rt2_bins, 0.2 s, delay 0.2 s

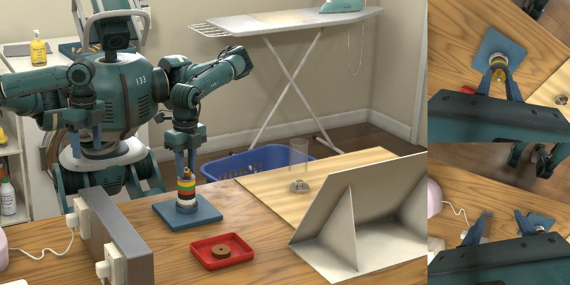R 401 -198 206, 0 -1 -100, -50 87 -1, 66. L 502 40 137, -1 0 -100, -29 96 1, 29. Base. Camera 2027 -637 902, -83 41 -38, 45 89 0

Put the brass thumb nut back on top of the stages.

0 128 128 128 128 128 128 101 129 128 128 126 127 44 207 128 128 128
